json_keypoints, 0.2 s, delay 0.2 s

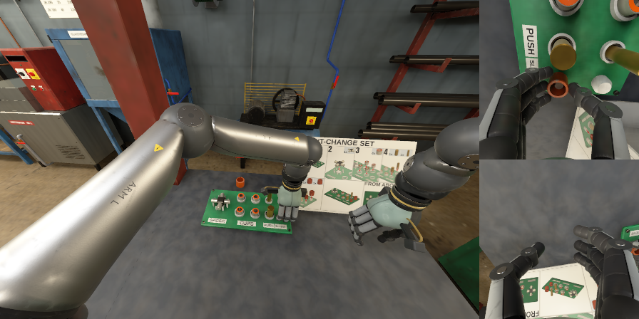R 395 -326 131, 0 0 -100, 13 99 0, 42, tips 0 -30 145, 23 29 147, 0 29 146, -23 29 147. L 517 -126 30, 0 -1 -100, 100 -1 0, 27, tips 0 21 145, 23 -17 146, 0 -23 147, -23 -18 146. Base. Head 6 37. Camera 141 6 560, 79 8 -61, 10 -100 0
{"right": {"points": [394.7, -326.1, 251.4, 390.5, -356.9, 131.4, 398.8, -295.3, 131.4], "thumb": [0.0, -30.5, 145.2], "index": [23.0, 28.7, 146.7], "middle": [0.0, 29.4, 146.3], "ring": [-23.0, 29.1, 146.7]}, "left": {"points": [517.3, -125.0, 150.2, 540.7, -126.0, 30.2, 493.8, -125.7, 30.2], "thumb": [0.0, 21.5, 144.8], "index": [23.0, -17.1, 146.0], "middle": [0.0, -23.2, 147.5], "ring": [-23.0, -18.0, 146.2]}, "base": [0.0, 0.0, 0.000], "head": [0.098, 0.650]}

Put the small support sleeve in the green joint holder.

{"right": {"points": [394.7, -326.1, 251.4, 390.4, -357.2, 131.4, 398.8, -295.2, 131.4], "thumb": [0.0, -30.6, 145.1], "index": [23.0, 28.8, 147.0], "middle": [0.0, 29.5, 146.2], "ring": [-23.0, 29.2, 146.7]}, "left": {"points": [517.3, -124.8, 148.4, 541.0, -125.8, 28.4, 493.4, -125.5, 28.4], "thumb": [0.0, 23.4, 145.2], "index": [23.0, -17.8, 146.0], "middle": [0.0, -22.9, 147.2], "ring": [-23.0, -18.8, 146.2]}, "base": [0.0, 0.2, 0.000]}
